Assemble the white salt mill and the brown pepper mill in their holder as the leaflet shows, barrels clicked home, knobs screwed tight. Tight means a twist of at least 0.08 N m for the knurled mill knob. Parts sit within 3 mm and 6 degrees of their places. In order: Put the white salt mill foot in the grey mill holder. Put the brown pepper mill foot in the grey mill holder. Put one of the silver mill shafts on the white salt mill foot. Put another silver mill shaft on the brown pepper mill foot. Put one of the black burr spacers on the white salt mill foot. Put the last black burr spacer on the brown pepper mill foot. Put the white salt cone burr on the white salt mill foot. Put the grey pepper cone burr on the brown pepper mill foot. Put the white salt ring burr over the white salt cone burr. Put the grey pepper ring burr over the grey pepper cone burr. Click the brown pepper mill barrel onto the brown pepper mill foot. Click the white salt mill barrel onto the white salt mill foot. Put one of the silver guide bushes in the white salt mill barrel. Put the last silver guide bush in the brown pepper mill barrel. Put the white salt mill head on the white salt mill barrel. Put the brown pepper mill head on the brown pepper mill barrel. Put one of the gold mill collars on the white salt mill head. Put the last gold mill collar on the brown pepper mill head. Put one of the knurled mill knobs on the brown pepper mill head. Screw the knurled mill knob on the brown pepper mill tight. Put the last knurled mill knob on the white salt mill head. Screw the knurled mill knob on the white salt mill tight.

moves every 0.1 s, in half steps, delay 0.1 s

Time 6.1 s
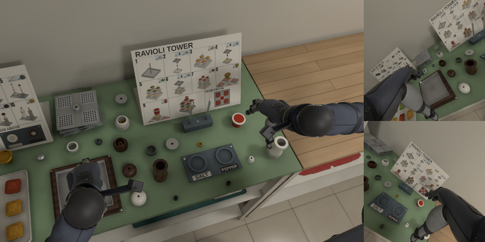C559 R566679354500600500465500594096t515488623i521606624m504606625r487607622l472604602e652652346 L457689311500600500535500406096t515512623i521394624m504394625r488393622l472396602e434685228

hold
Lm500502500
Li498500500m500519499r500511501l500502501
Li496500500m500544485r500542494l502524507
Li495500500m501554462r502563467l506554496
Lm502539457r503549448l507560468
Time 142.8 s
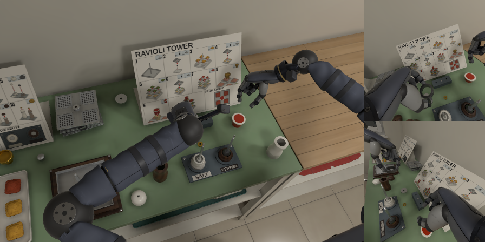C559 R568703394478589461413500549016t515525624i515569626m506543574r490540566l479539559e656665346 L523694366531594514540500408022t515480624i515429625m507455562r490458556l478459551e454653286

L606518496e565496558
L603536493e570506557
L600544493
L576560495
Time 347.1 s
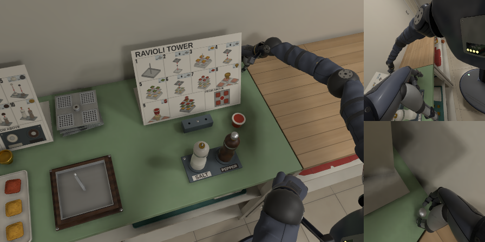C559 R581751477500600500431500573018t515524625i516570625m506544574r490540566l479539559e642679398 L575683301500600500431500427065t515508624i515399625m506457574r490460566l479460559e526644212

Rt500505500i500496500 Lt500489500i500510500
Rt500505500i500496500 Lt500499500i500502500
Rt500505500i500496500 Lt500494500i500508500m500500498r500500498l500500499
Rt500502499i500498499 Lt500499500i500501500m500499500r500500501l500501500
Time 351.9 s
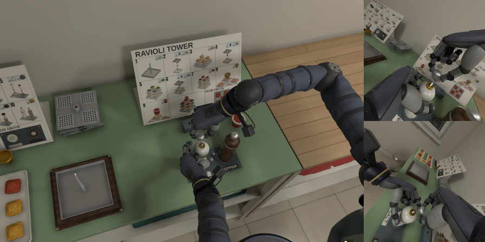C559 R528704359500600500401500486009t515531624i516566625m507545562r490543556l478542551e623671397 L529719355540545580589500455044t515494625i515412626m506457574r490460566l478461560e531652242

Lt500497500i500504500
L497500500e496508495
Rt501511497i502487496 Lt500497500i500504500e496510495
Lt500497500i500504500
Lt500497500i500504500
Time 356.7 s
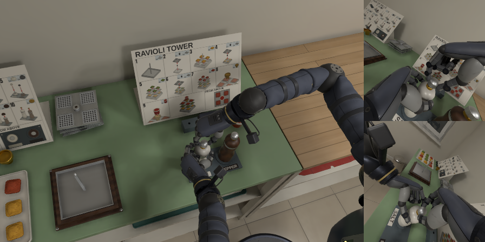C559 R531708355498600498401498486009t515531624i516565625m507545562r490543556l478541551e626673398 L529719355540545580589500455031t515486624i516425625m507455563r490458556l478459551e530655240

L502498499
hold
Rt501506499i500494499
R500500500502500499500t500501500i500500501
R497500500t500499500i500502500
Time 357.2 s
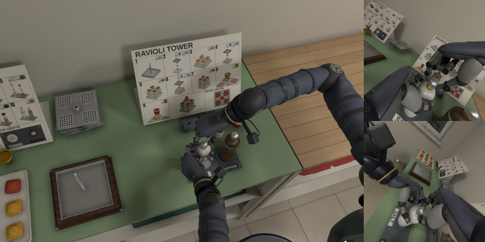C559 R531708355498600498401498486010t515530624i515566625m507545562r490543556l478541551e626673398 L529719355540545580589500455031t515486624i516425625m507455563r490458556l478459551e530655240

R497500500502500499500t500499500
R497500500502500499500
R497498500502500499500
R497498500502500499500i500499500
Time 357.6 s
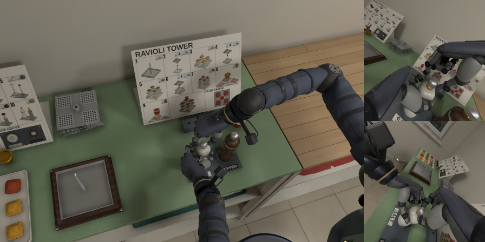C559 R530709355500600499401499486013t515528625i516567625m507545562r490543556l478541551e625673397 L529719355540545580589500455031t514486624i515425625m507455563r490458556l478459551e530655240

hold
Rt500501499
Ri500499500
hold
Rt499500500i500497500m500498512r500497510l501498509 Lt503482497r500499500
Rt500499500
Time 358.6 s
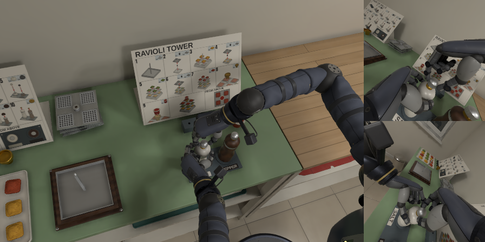C559 R530708355500600500401500486013t515525624i516563625m507543574r490540566l479539560e624673397 L529719355540545580589500455031t516486624i515425625m507455563r490457556l478458551e530655240

Rt501510498i501493498m500500497r500500497l500500497
Rt501513497i502490497
Rm500500497r500500497l501500497
Ri501490497m500500497r500500497l501501498
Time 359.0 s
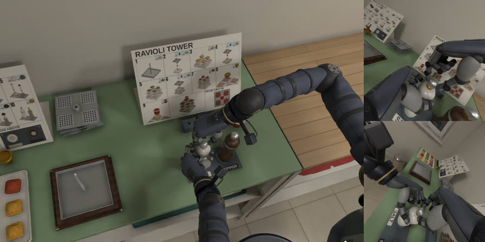C559 R530708355500600500401500486011t515527624i516563625m507543572r490540563l479540557e624673397 L529719355540545580589500455031t516486624i515425625m507455563r490457556l478458551e530655240

Rm500500497l501500498
Rm500500497r500500497l500500498
Rm500500497l500500498
Rm500500497r500501497l500500498
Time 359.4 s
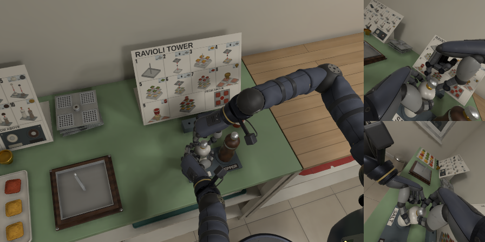C559 R530708355500600500401500486010t515527624i515562625m507543568r490540560l479540555e624673397 L529719355540545580589500455031t516486624i515425625m507455563r490457556l478458551e530655240

hold
Rm500500497l500501498
Rt500511497m500501498r499501498
hold
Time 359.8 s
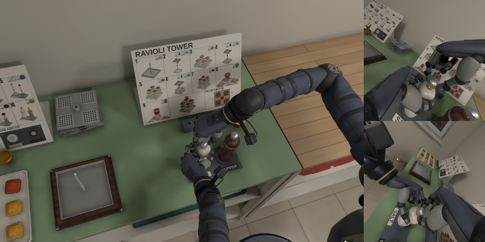C559 R530708355500600500401500486010t515527624i515562625m507544564r490541557l479541552e624673397 L529719355540545580589500455031t516486624i515425625m507455563r490457556l478458551e530655240

hold
Rt501506498i501494498m500499501r500499502l500500501
Rt500496500i500504500m500499503l500499502
Rt499495500i502505500r500499503l501499503
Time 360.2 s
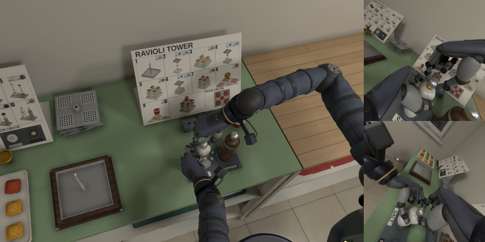C559 R530708355500600500401500486011t515527624i515563625m507544564r490541557l478541552e624673397 L529719355540545580589500455031t516486624i515425625m507455563r490457556l478458551e530655240

Rt493498500i507503500m500500503r500500503
Rt488502500i512498500 Lt500482497
Rt486506500i513494500m500500502r500500502l500500501
Rt490508500i508492500m500500502l500500501
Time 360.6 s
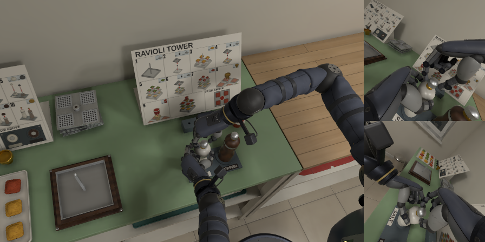C559 R530708355500600500401500486014t506525624i525565625m507543568r490540561l479540555e624673397 L529719355540545580589500455031t515486624i515425625m507455563r490457556l478458551e530655240

Rt498509500i501491499l500500501
Rt506511499i495489497r500500501
Rt510512498i493488496m500500501l501500501
Rt511507499i494491497r500500501
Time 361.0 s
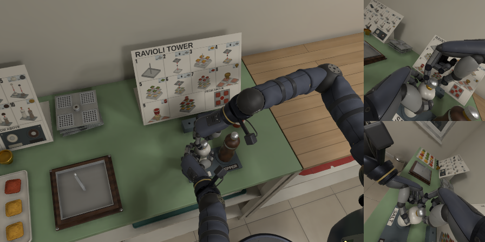C559 R530708355500600500401500486001t501534624i529556624m507543569r490540562l478540556e624673397 L529719355540545580589500455031t515486624i515425625m507455563r490457556l478458551e530655240

Ri495492497
Rt511507499i495492496
Rt511508498i494491496
Rt511509498i493491496m500500501
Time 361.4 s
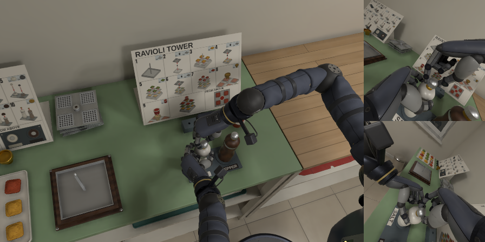C559 R530708355500600500401500486004t505531624i527558625m507543570r490540563l479540557e624673397 L529719355540545580589500455031t514486624i516425625m507455563r490457556l478458551e530655240

Rt511510497r500500501
Rt511511497i495490496
Rt510513496i496489496
Lt503482497
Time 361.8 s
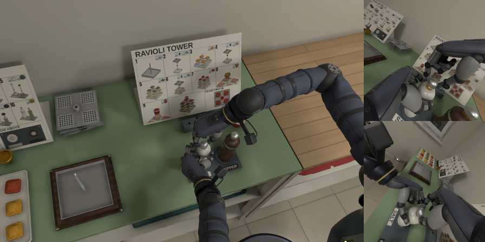C559 R530708355500600500401500486010t512528625i519561625m507543571r490540563l479540557e624673397 L529719355540545580589500455031t514486624i516425625m507455563r490457556l478458551e530655240

Rt502499499i497502500l500500501
Rt501496500i499505500 L500500500
Rt500496500i500505500
Rt496498500i505503500
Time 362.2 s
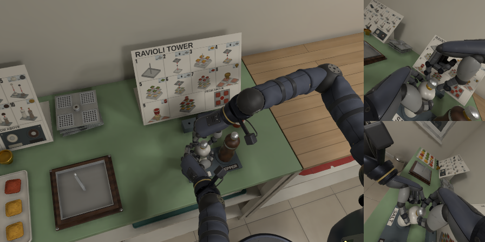C559 R530708355500600500401500486014t515525624i515565625m507543571r490540564l479540557e624673397 L529719355540545580589500455031t515486624i516425625m507455563r490457556l478458551e530655240

Rt489501500i510499500
Rt485505500i513495500
Rt487507500i511493500
Rt496508499i505492499
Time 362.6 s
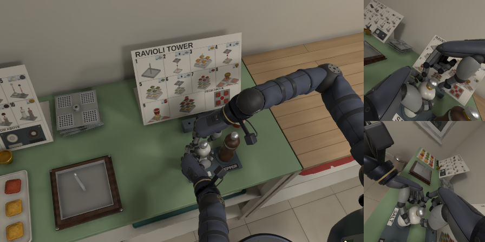C559 R530708355500600500401500486012t502526625i528564625m507543571r490540564l479540558e624673397 L529719355540545580589500455031t516486624i516425625m507455563r490457556l478458551e530655240

Rt504511499i497490498
Rt510513499i493487497
Rt511508500i494491497
hold
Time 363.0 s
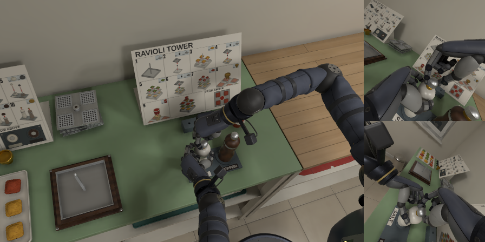C559 R530708355500600500401500486001t501534624i529556625m507543571r490540564l479540558e624673397 L529719355540545580589500455031t516486624i516425625m507455563r490457556l478458551e530655240

Rt511507499i495492497
Rt511507498i494492496
Rt511508497i493491496
Rt512509497i493491496
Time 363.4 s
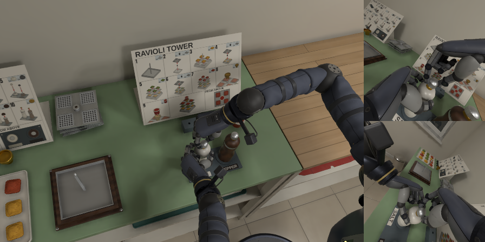C559 R530708355500600500401500486005t505531625i525559625m507543571r490540564l479540558e624673397 L529719355540545580589500455031t516486624i516425625m507455563r490457556l478458551e530655240

Rt512511497 L500500500500498500500
Ri496489496
Rt509513496i497489496
Rt504500499i497501499
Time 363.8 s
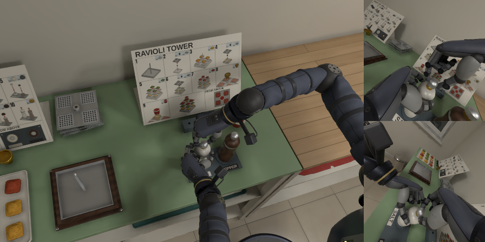C559 R530708355500600500401500486010t512528625i518562625m507543571r490540564l479540558e624673397 L529719355540545580590500456031t515486624i516425625m507455563r490457556l478458551e530654240

Rt502497499i498503499
Rt501496500i500505500
Rt498497500i502503500
Rt492499500i508501500
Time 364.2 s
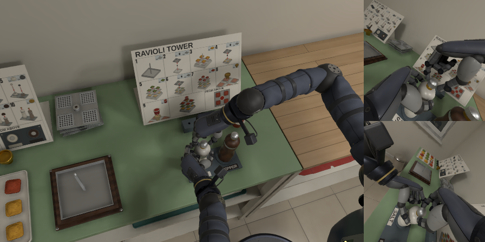C559 R530708355500600500401500486015t515524624i516566625m507543571r490540564l479540558e624673397 L529719355540545580590500456031t516486624i516425625m507455563r490457556l478458551e530654240

Rt486504500i512496500
Rt486507500i513493500
Rt492508500i507492500
Rt501510500i500491499
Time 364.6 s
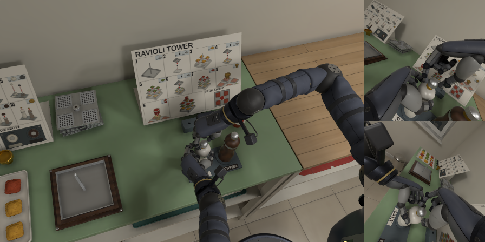C559 R530708355500600500401500486009t500528624i530562625m507543571r490540564l479540558e624673397 L529719355540545580590500456031t516486624i516425625m507455563r490457556l478458551e530654241

Rt508512499i494489497
Rt510512498i493488496
Rt511507499i495491497
Rt511506499i495492497
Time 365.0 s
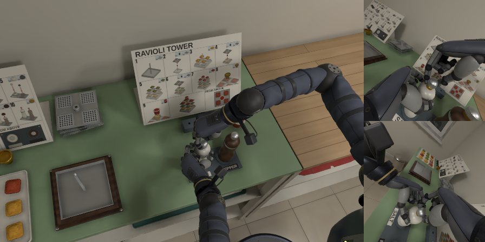C559 R530708355500600500401500486000t502534624i528556625m507543571r490540564l479540558e624673397 L529719355540545580590500456031t516486624i516425625m507455563r490457556l478458551e530654241

Ri494492496
Rt511508498i493492496
Rt512509497i494491496
Rt512510497i494491496
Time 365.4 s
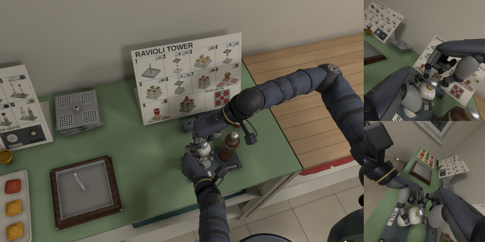C559 R530708355500600500401500486006t506530625i524559625m507543571r490540564l479540558e624673397 L529719355540545580590500456031t516486624i516425625m507455563r490457556l478458551e530654241

Rt511511497i495490496
Rt510513496i496489496
hold
Rt502499499i498502500
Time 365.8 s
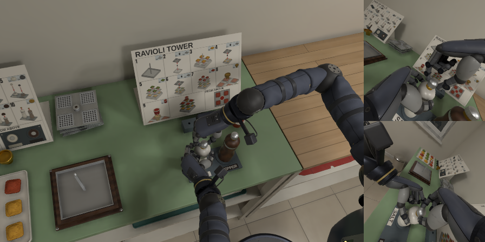C559 R530708355500600500401500486010t514527625i516562625m507543571r490540564l479540558e624673397 L529719355540545580590500456031t515486624i516425625m507455563r490457556l478458551e530654240

Rt500496500i499505500
Rt499496500i500505500
Rt495498500i506502500
Rt489502500i511498500
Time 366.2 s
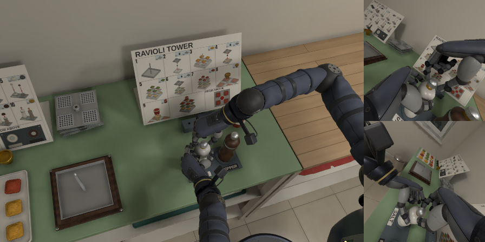C559 R530708355500600500401500486016t514524624i516566625m507543571r490540564l479540558e624673397 L529719355540545580590500456031t516486624i516425625m507455563r490457556l478458551e530654241

Rt486506500i514494500
Rt489508500i510493500
Rt497509500i503492499
Rt505511499i496489497
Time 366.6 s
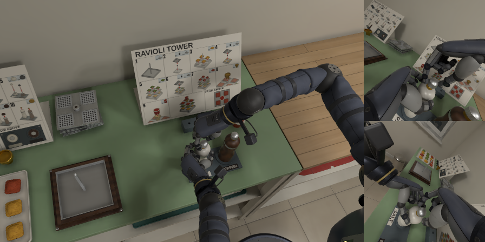C559 R530708355500600500401500486007t499530624i531560625m507543571r490540564l479540558e624673397 L529719355540545580590500456031t516486624i516425625m507455563r490457556l478458551e530654241

Rt510512498i493487496 Lt500481497
Rt511507499i494491497
Ri494492497
Rt511507499
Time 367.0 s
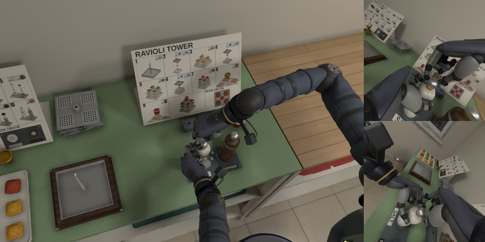C559 R530708355500600500401500486002t503533624i528556625m507543571r490540564l479540558e624673397 L529719355540545580590500456031t515486624i516425625m507455563r490457556l478458551e530654241

Rt511508498i494492496
Rt511509497i493492496
Rt511510497
Rt511511497i495490496 Lt502482498
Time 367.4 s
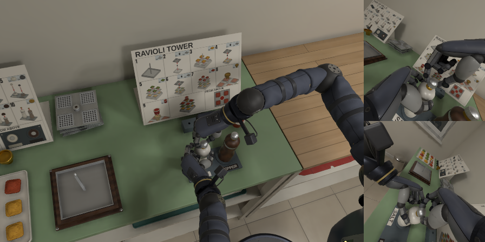C559 R530708355500600500401500486007t507529624i523560625m507543571r490540564l479540558e624673397 L529719355540545580590500456031t514486624i516425625m507455563r490457556l478458551e530654241

Rt510512496i496489496
Rt509513496
Rt503500500i497501500
Rt501497500i498504500
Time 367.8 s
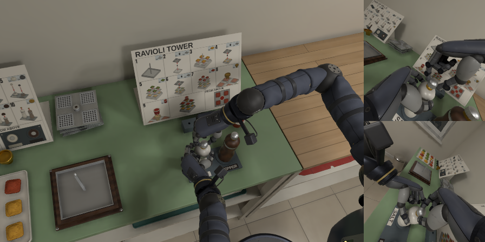C559 R530708355500600500401500486010t515527624i516562625m507543571r490540564l479540558e624673397 L529719355540545580590500456031t515486624i516425625m507455563r490457556l478458551e530654240

Rt500496500i499505500
Rt497497499i503503499
Rt491500500i509500500
Rt486505500i513496500
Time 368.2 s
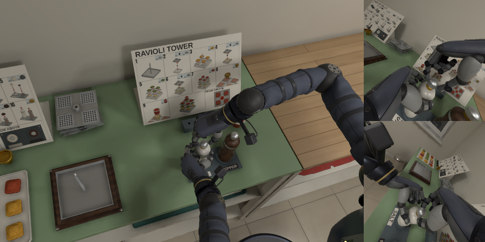C559 R530708355500600500401500486016t513523624i517566625m507543571r490540564l479540558e624673397 L529719355540545580590500456031t515486624i516425625m507455563r490457556l478458551e530654240

Rt487507500i513493500
Rt494508500i506492500
Rt503510499i499491498
Rt509512499i493488497
